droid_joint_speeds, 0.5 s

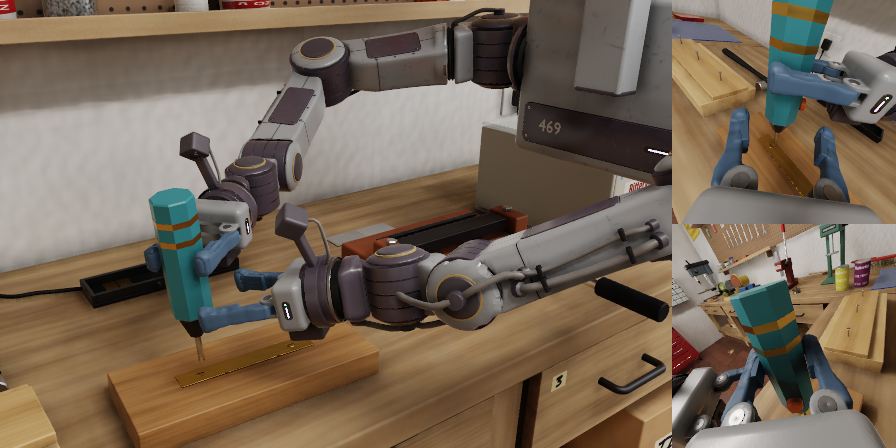R joints 84 43 67 85 -22 4 90, 585 -120 176, 78 62 -9, 62 -78 -4, 38. L joints 85 9 59 71 -17 13 98, 549 -94 131, 63 -75 -22, -77 -64 0, 72. Torso joints 535. Base. Camera 795 450 446, -53 -76 -37, -82 57 0

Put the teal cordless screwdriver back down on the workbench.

[0.47, -0.02, 0.02, 0.04, 1.05, 0.02, 0.57, 0.58, 0.59, 0.23, 0.10, 0.55, 0.97, -0.09, 0.50, 0.00, 0.000, 0.000, 0.000, 0.000]
